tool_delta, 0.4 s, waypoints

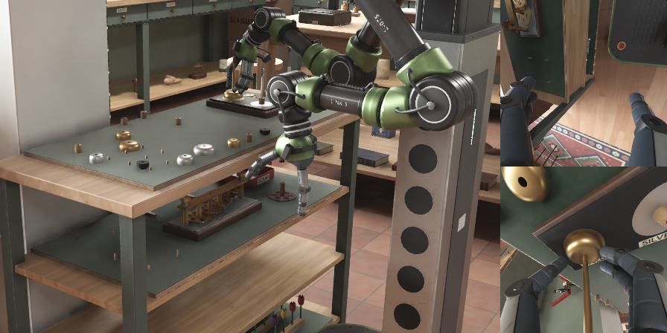R -37 490 2285, -31 94 -16, 47 1 -88, 45, tips 0 -31 145, 12 31 146, -12 30 147. L 75 573 1581, -31 92 23, 74 39 -55, 126, tips 0 75 145, 12 -74 147, -12 -74 147. Base. Camera 565, 1 31 95, 100 -3 0

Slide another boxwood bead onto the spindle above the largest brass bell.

R569465463502521512483t500510500i500491500m500490500 L500500500 B500500500
